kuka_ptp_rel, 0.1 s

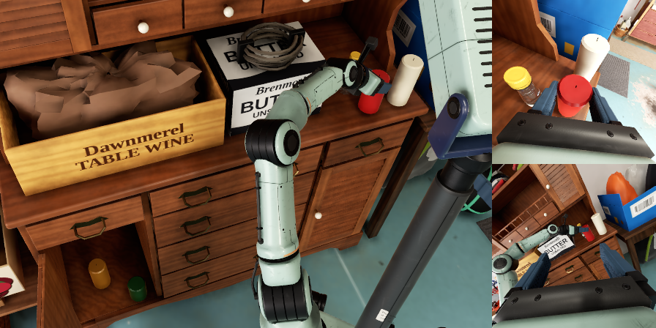R joints 2 -50 -1 133 65 49 110, 207 -131 971, 71 69 -14, 61 -70 -37, 94. L joints 20 17 35 80 -9 26 152, 555 157 822, 73 -38 -57, -46 -89 0, 59. Torso joints 126. Camera -551 139 1763, 58 19 -79, 39 -92 7

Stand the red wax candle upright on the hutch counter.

L: PTP_REL {A1 -0.43, A2 0.13, A3 -0.41, A4 -0.14, A5 -0.42, A6 0.18, A7 0.33}
L: GRIP(49.1)
